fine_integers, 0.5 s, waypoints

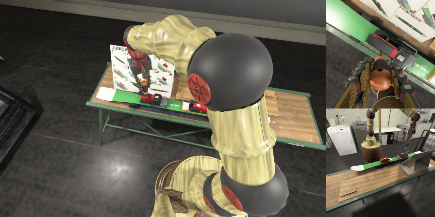R 479 365 251, -2 -1 -100, 52 -85 0, 31. Base. Camera 40 205 867, 46 6 -89, 14 -99 0
47904,36513,25063,30203,8539,-346,3100,0,0,0

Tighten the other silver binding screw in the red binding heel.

47717,36595,25174,20505,23672,-325,2171,-15,21,1
